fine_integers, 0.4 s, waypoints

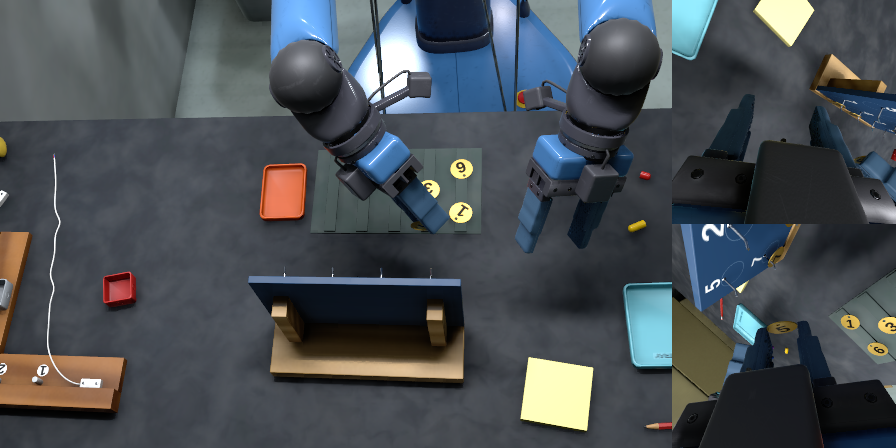R 696 -47 990, 36 50 -79, -64 -48 -60, 29. L 725 96 974, 48 -28 -84, 21 -89 41, 60. Camera 1127 -4 1883, -43 -15 -89, -1 99 -16
69610,-4691,99026,-22595,10380,-1714,2909,72524,9558,97354,26687,4334,6270,5986

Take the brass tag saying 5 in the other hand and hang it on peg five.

70786,-4321,99101,-26227,5970,-6170,2091,72770,9917,97376,27106,4224,6721,5986
